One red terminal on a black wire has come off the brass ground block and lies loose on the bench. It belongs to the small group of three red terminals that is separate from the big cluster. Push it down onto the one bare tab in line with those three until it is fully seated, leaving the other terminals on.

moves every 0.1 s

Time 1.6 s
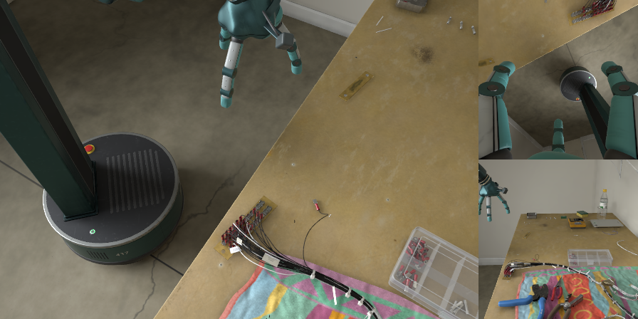C556 R500627385501600499400501494148t500416653i573542653m427542653e438603421

hold
R501507494497500498500t500506500i495497500m505497500
R504518485491500495500t500512500i490494500m510494500
R506527479487500492500t500511500i490494500m510494500
R507530476486500491500t500509500i491495500m509495500
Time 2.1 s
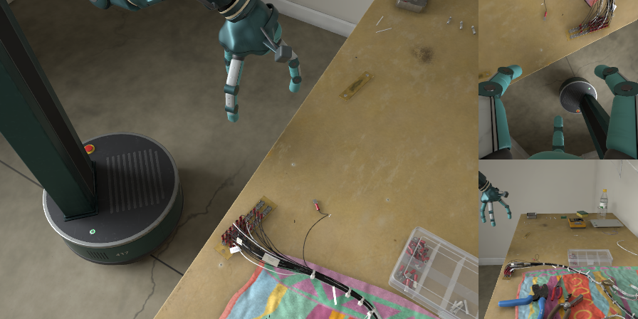C556 R502635379509599486401508494127t500428653i562536653m438536653e435608423

R506531474485501491500t500506500i491495500m509495500
R506531474485501490500t500505500i491495500m509495500
R507531474485500490500t500505500i491495500m509495500
R508531474484500490500t500507500i491495500m509495500
R507530476485500491500t500508500i490494500m510494500
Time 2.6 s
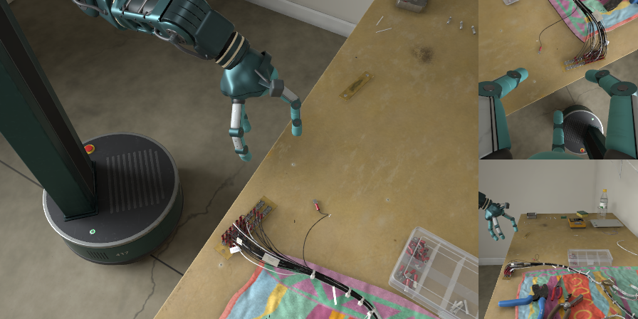C556 R507651364525589461403523490100t500438653i549528653m451528653e427615428

R506528479487500492500t500508500i490494500m510494500
R504518485491500494500t500508500i490494500m510494500
R501509493t500508500i490494500m510494500
Rt500508500i489494500m511494500
Rt500510500i489494500m511494500
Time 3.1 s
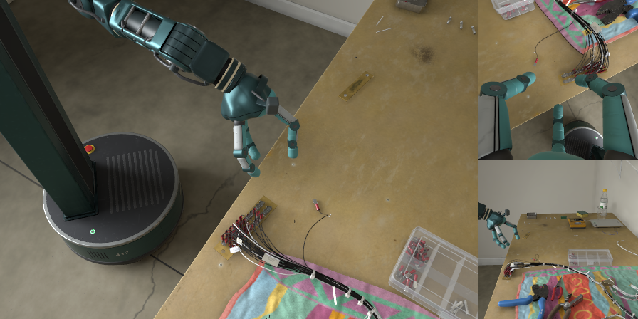C556 R508658359531582452405528488067t500451653i533519653m467519653e425617428

Rt500512500i489493500m511493500
Rt500512500i489493500m511493500
Rt500513499i488493499m512493499
Rt500513499i494497499m506497499
R500499500t500513500i495497500m505497500
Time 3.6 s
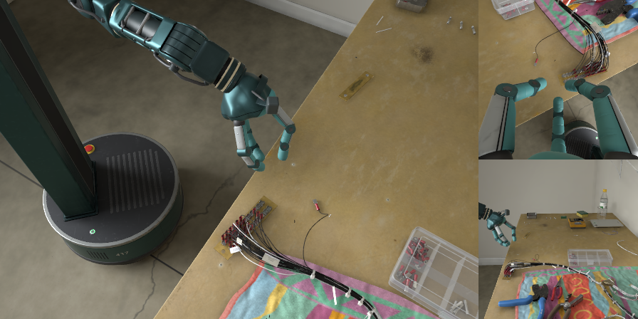C556 R508658359531582452405529488033t500469652i519511652m481511652e425617428

Rt500512500i497498500m503498500
Rt500501500i496498499m504498499e500505501
Rt500507496i488493494m512493494
R500500500499500500500t500504500i499500500m501500500e500509500
R501498500t500508498i493496497m507496497e500510500
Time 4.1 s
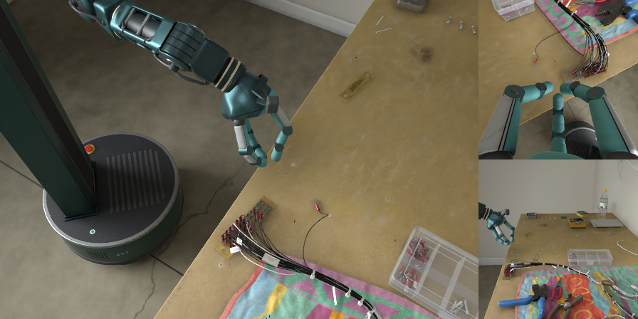C556 R508657359531582452405528487013t500482651i511507650m489507650e425619428

R500500501500500500500t500512495i487492492m513492492e501512500
Rt500498501i504502502m496502502e501511499
Rt500495503i509505504m491505504e501512499
Ri509505504m491505504e502514498
Re502515498
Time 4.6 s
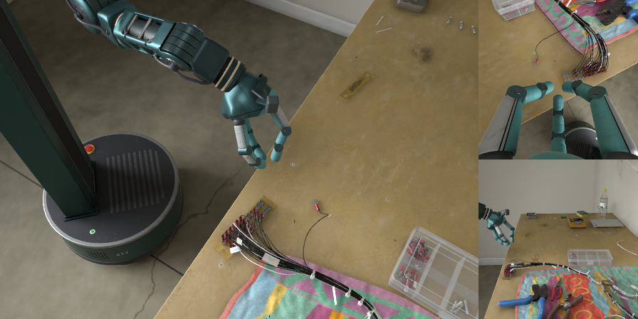C556 R508657359531582452405529487017t500482652i514508652m486508652e425626428

R500499500e503515498
Re503515497
Re503516497
Re504517496
Re504517496
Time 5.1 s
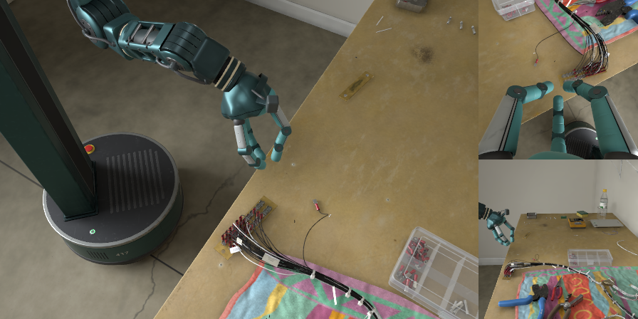C556 R508657359531582452405529487020t500482652i516509652m484509652e427634427

Re505516496
Re505516496
Re505516495
Re505515495
Re505514495
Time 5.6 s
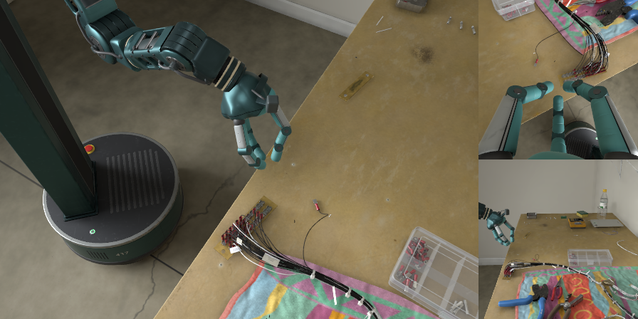C556 R508657359531582452405529488020t500482652i516509652m484509652e429643425

Re505514495
Re506514495
Re506514494
Re506513494
Re506513494
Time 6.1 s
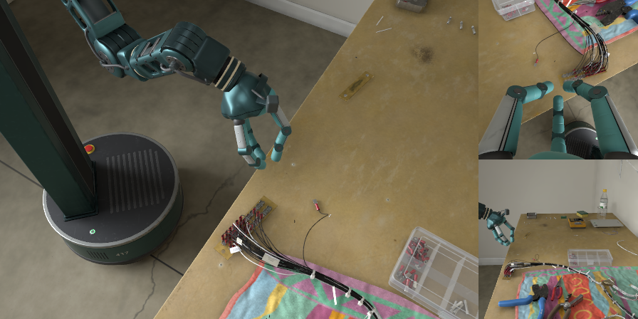C556 R508657359531582452405529487020t500482652i516509652m484509652e432650422

Re506512494
Re506512494
Re506511494
Re506511494
Re506511494
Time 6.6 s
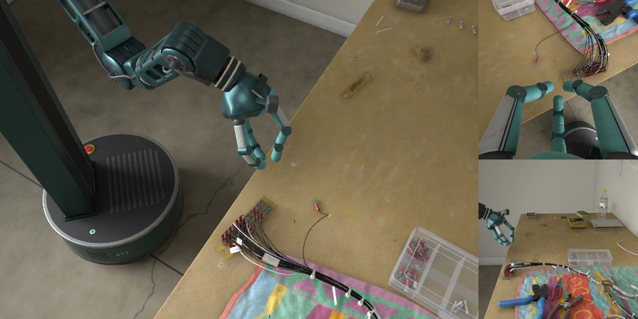C556 R508657359531582452405529488020t500482652i516509652m484509652e435656419

Re507511494
R500500500e507510494
Re507510494
Re507510494
Re506509494
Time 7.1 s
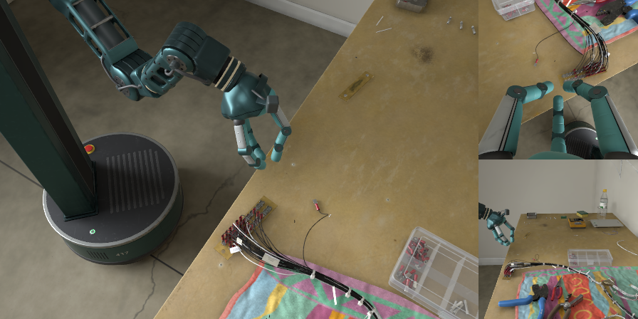C556 R508657359531582452405529487020t500482652i516509652m484509652e439662416

R500500500e505507495
Re504506496
Re504505496
Re503505497
Re503504497
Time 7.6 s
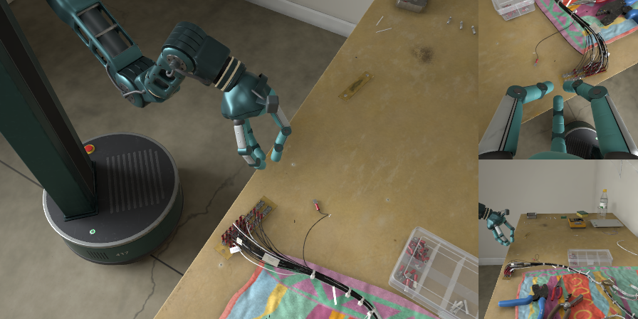C556 R508657359531582452405529488020t500482652i516509652m484509652e441665414

hold
R500501500e502503498
hold
hold
hold
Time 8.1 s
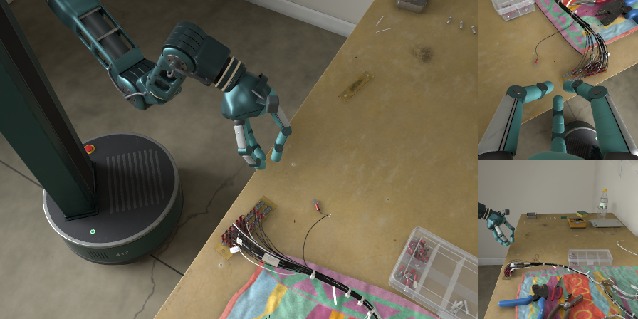C556 R508657359531582452405528488020t500482652i516509652m484509652e442666413

hold
hold
R510506496505504496500t500501499i498499499m502499499
R519512492510508492500t500506498i492496497m508496497
R524515490513510490500t500502499i497498499m503498499
R524515490513510490500t500507498i492495496m508495496
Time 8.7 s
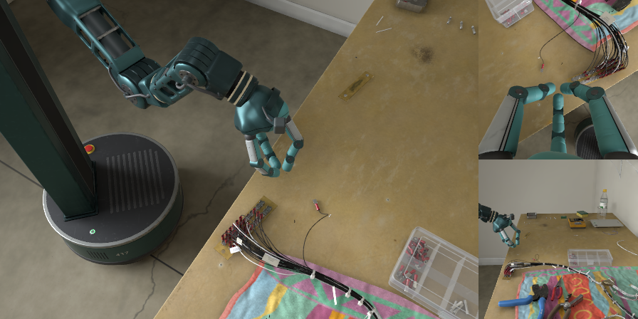C556 R516662356535585460408539503010t500486651i511506650m489506650e443664412

R524515491512510490500t500497502i504502502m496502502
R523514491512510489500
R523515491512510489500
R523515489512510490500
R524515488512510490500
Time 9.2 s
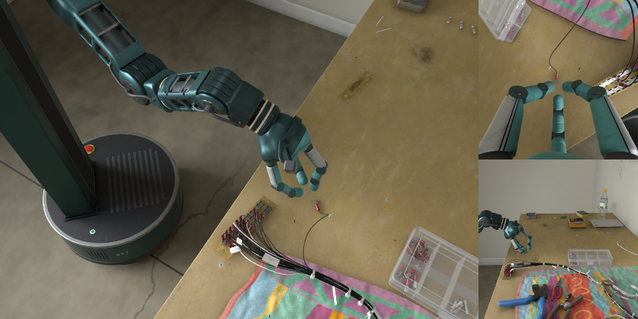C556 R529670351544586473419550530017t500483653i515508652m485508652e445660411

R524515487511509490500
R521513487509507492500
R516510488507506494500
R509506492504504496500
hold
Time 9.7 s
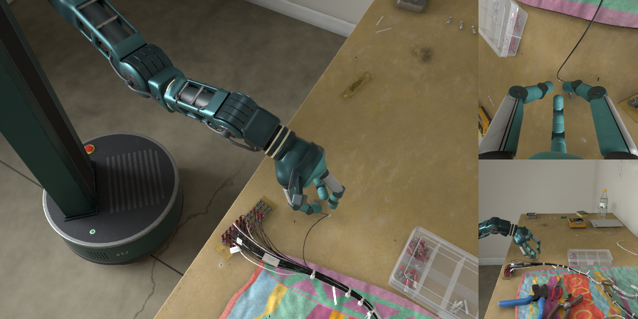C556 R537675346550584480429554545017t500483653i515508652m485508652e448651408

hold
hold
R502505495499499500500
R505510490
R505509487
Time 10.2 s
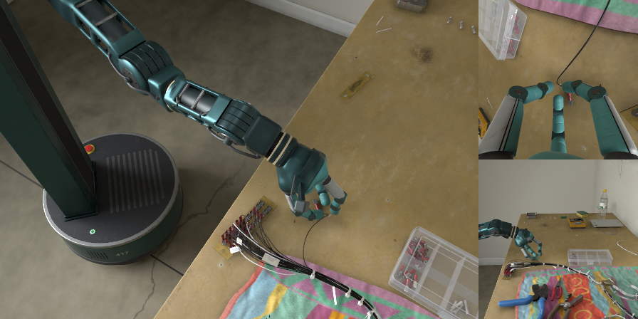C556 R539678343551584479428554544018t500483653i515508652m485508652e448648407

R503506489
R501502494
hold
hold
Rt500504500i498499500m502499500
Rt500506500i496498500m504498500
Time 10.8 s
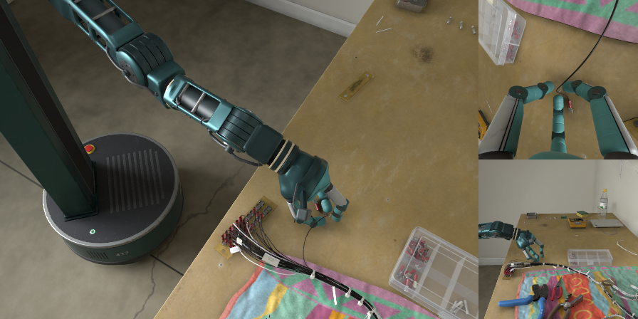C556 R539679341551584479428554544017t500484653i514508652m486508652e449642405

Rt500506500
R500500500i496498500m504498500
Rt500504498i495497498m505497498
Rt500501500i499499500m501499500
Ri499500500m501500500
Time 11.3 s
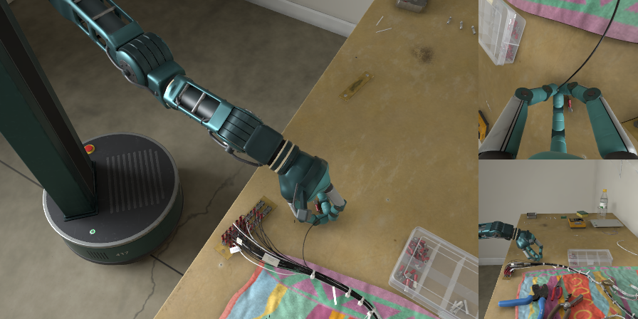C556 R539679341551584479428554544003t500491652i509505652m491505652e449641405

Rt500499500
Rt500505497i494497497m506497497
Rt500508496i490494495m510494495
Ri492495495m508495495
Ri495497497m506497497
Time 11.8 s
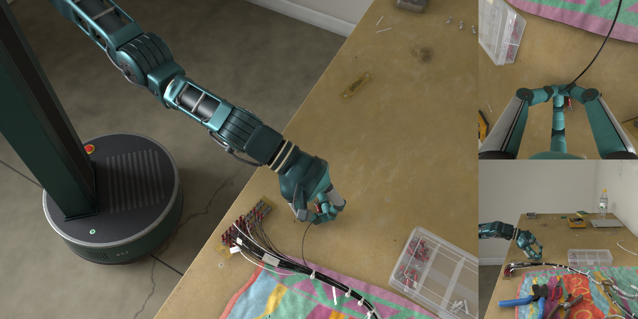C556 R539679341551584479428554544000t500493651i506503651m494503651e449641405

Rt500503499i497498498m504498498
R500498500t500501500i499499499m501499499
R500494500i499500500
R500488500t500503499i496498498m504498498
R499483501t500508496i490494494m511494494
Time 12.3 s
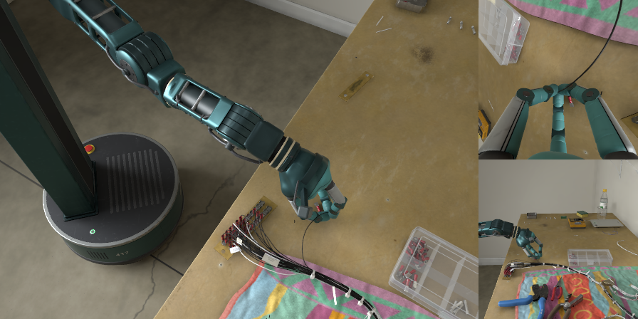C556 R539676341551584479428554544000t500493652i506504651m493504651e449641405

R497481502498500500500t500514492i483490488m517490488
R492484503492500500500t500514492i483490488m517490488
R488488505487500499500
R484490506484499499500
R483490506482499499500
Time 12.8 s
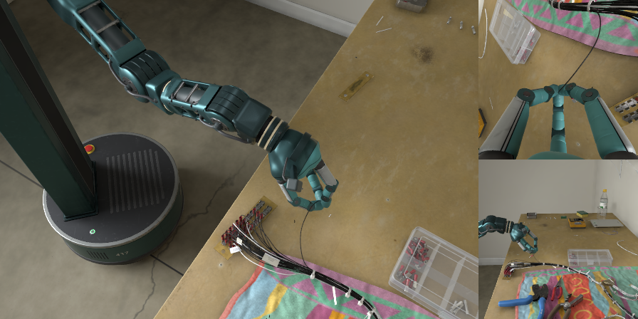C556 R534668342552577464429563532000t500494651i506503650m494503651e446656409

R482492506481500498500
R481495507481500498500
R481496507481499498500
R481497506481499499500
R481498506481500499500
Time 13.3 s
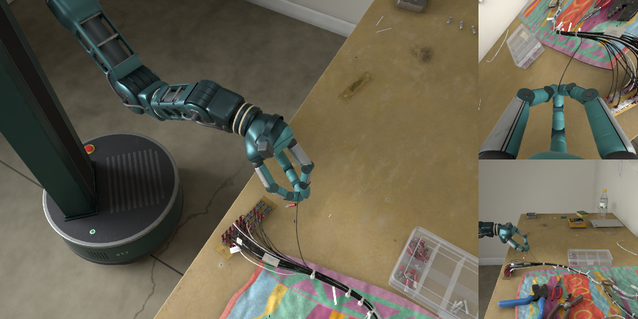C556 R525665345555561443431572510000t500494651i506503650m494503651e438675418

R481499506481500498500
R482499506482499498500
R483499505484499499500
R489499503489500499500
hold
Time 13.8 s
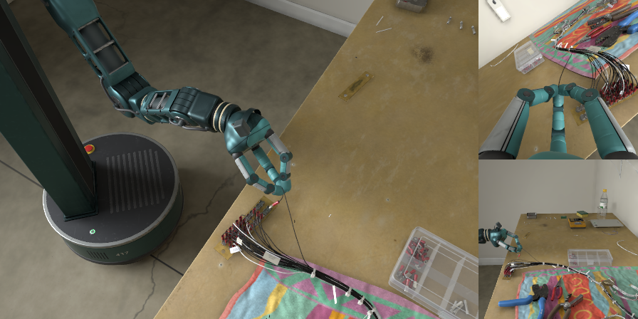C556 R516664347557539428433574488000t500494651i506503650m494503651e429687425

hold
R500500500
hold
hold
hold
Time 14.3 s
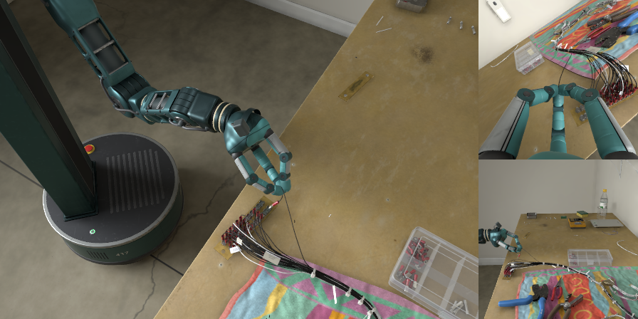C556 R516664347557539428433574488000t500494651i506503650m494503651e429687425

R500490491500499496500
R500480482500498491500
R498471473500496487500
R498468470500495485500
R499465468499496484500
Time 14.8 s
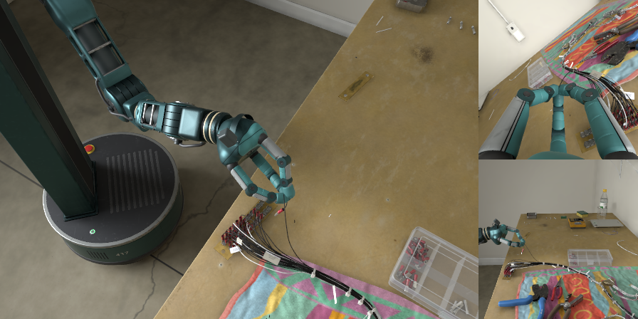C556 R516651335567528431450585485000t500494651i506503650m494503651e429682417

R500466469500496485500
R499470472500496486500
R498475478500497488500
R499492492501499493500
R500508506502501498500
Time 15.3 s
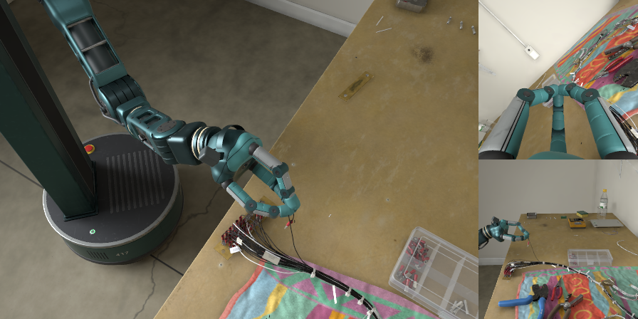C556 R516641325574515434467593484000t500494651i506503650m494503651e430673408

R501520516503502501500
R500525519504502502500
R500528520505502502500
R500530521505502502500
R500531521505502502500
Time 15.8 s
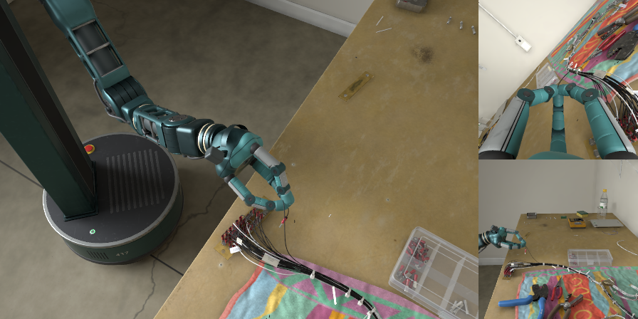C556 R516655335571523433463593493000t500494651i506503650m494503651e428682417

R500530521505502501500
R500529520505503501500
R500527518504503502500
R500523515504502502500
R500518513503501501500
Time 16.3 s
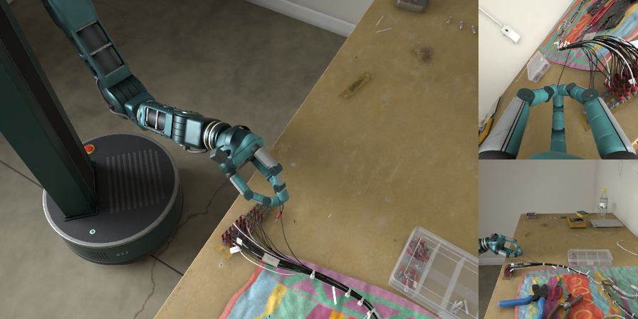C556 R516669344567530432461592502000t500494651i506503650m494503651e425690426

R500511507
hold
hold
R500500500
hold
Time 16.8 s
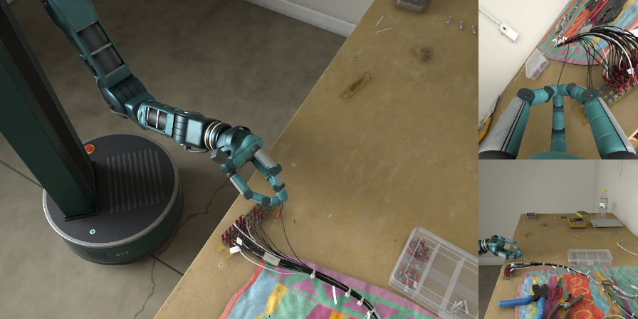C556 R516671345567531432461592502000t500494651i506503650m494503651e424691428

R500500500502500500500
R502500500506498498500
R503499500509496496500
R504499500513495495500
R504499499515495494500
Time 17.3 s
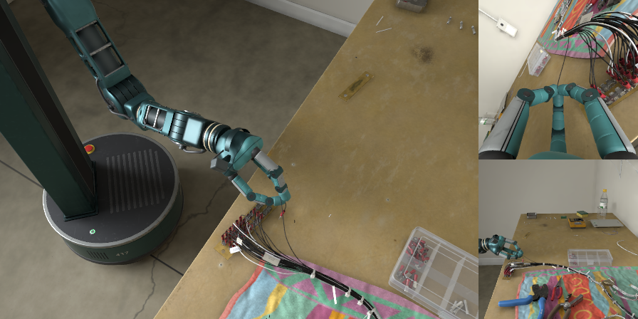C556 R517671346572536441465593515000t500494651i506503650m494503651e425690426

R505499499515495494500
R505500500515494494500
R504500500513495495500
R503500500510496496500t500513492i484491489m516491489
R502500500506498498500t500507495i491495493m510494493
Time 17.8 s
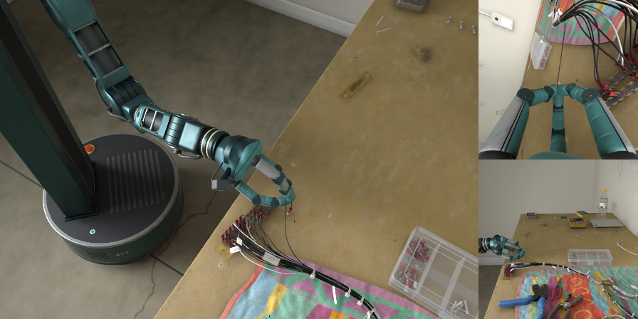C556 R519671346580541457471590533000t500493651i506503650m494503651e426687422

Rt500497499i501501499m499500499
Rt500492501i507504502m493504502
Ri508504502m492504502
Ri507504502m493504502
Ri503502501m498501501
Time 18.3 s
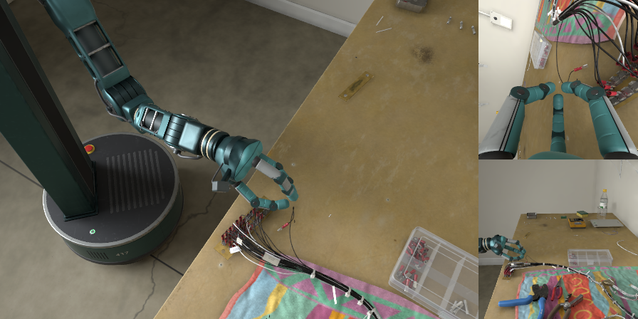C556 R520671346580542457471590534014t500485652i514508652m486508652e426687421

Ri500500501
hold
hold
hold
hold
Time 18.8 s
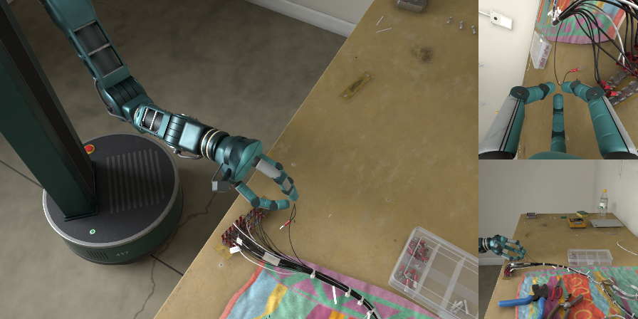C556 R520671346580542457471590534013t500485652i513508653m487507653e426687421

hold
hold
hold
hold
hold
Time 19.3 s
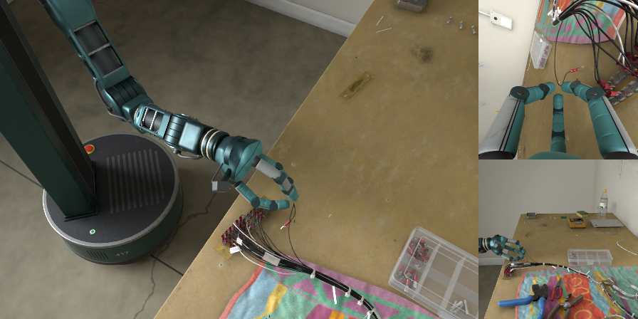C556 R520671346580542457471590534013t500485652i513508653m487507653e426687421

hold
hold
R502500499498500507500
R504500498497499514500
R504499497497499517500
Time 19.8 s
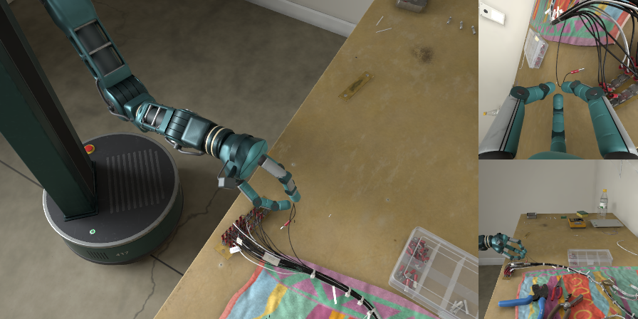C556 R520671346575550456460586531013t500485652i513508653m487507653e428685420

R503500497497499517500t500497500i502501500m498501500
R503500498496499517500t500493500i505503500m494503500
R503499498496499517500t500494500
R502499498497499517500
R502500498497499518500
